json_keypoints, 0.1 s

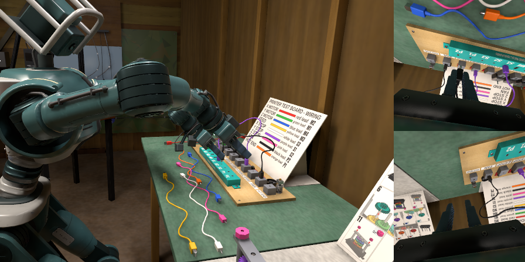R 567 -187 190, 71 0 -70, 0 100 0, 26. L 562 -1 120, 70 0 -71, 1 100 0, 13. Base. Camera 213 -950 467, 26 93 -25, 97 -26 3
{"right": {"points": [481.4, -186.5, 274.5, 566.8, -210.0, 190.4, 566.9, -164.0, 190.2]}, "left": {"points": [477.6, -0.6, 205.9, 562.0, 15.3, 120.5, 561.7, -17.7, 120.4]}, "base": [0.0, 0.0, 0.000]}

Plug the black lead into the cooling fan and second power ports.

{"right": {"points": [461.2, -217.2, 278.7, 545.7, -241.2, 193.7, 545.8, -194.7, 193.4]}, "left": {"points": [502.8, -8.4, 184.3, 587.5, 0.4, 99.2, 587.2, -19.6, 99.1]}}
